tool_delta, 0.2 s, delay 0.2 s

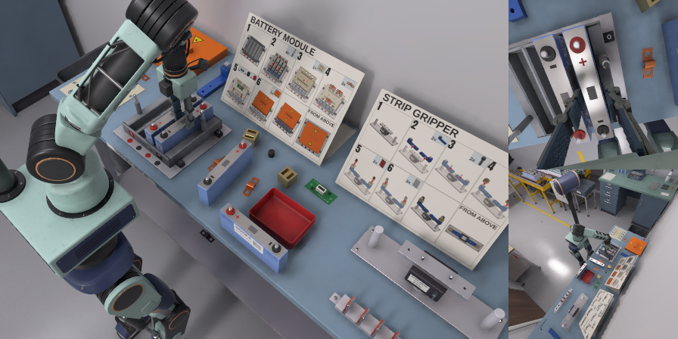R -212 953 910, -2 100 2, 74 3 -68, 37. Base. Camera 1914, 0 80 60, 100 0 0

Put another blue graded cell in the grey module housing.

R496534451499500497505 B500500500
